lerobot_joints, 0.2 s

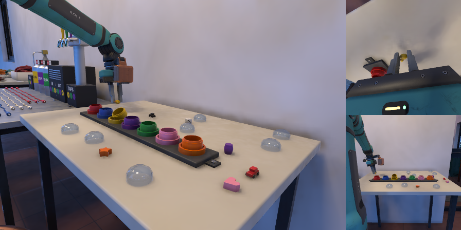R joints -1 0 110 -11 74 115, 625 -34 40, -7 -18 -98, 93 -36 0, 20. Camera 0 -680 191, 84 50 -23, 52 -86 4
{"j1.pos": -0.7, "j2.pos": 0.3, "j3.pos": 110.5, "j4.pos": -11.1, "j5.pos": 73.5, "j6.pos": 115.1, "grip.pos": 19}

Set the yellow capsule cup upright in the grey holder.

{"j1.pos": -5.5, "j2.pos": 2.6, "j3.pos": 109.4, "j4.pos": -21.1, "j5.pos": 78.8, "j6.pos": 120.9, "grip.pos": 16}
